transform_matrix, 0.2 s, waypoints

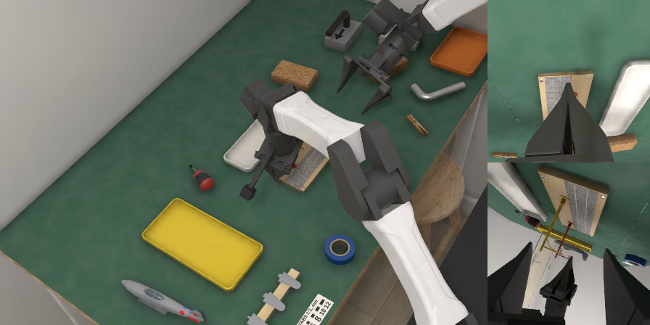R 513 -172 90, 32 77 -55, -93 15 -32, 75. L 536 111 87, 15 -26 -95, 98 15 12, 0. Camera 41 715 1068, 45 -47 -76, -80 -59 -12
right matrix: 0.167 -0.934 0.317 0.513 -0.615 0.153 0.774 -0.172 -0.771 -0.324 -0.549 0.090; gripper: 0.075
left matrix: -0.115 0.982 0.153 0.536 0.952 0.152 -0.265 0.111 -0.283 0.115 -0.952 0.087; gripper: 0.000

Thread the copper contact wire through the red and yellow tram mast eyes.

left matrix: -0.120 0.980 0.159 0.536 0.954 0.158 -0.254 0.112 -0.274 0.121 -0.954 0.088
